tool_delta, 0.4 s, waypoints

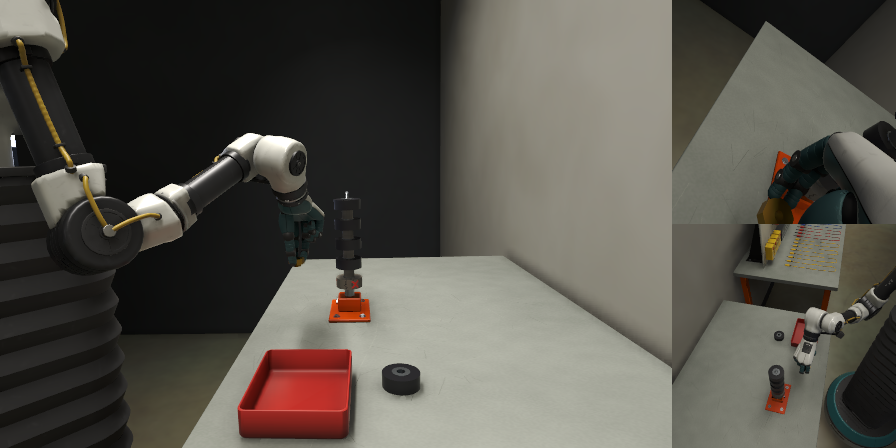R -86 190 873, -1 100 0, 22 0 98, 24, tips 16 25 124, 24 63 126, 6 64 125, -10 43 56, -22 42 51. Base. Camera 344, 0 14 99, 100 3 0

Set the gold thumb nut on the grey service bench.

R513482596500500516486t500513497i499494498m500493498r500500500l501499501 B500500500
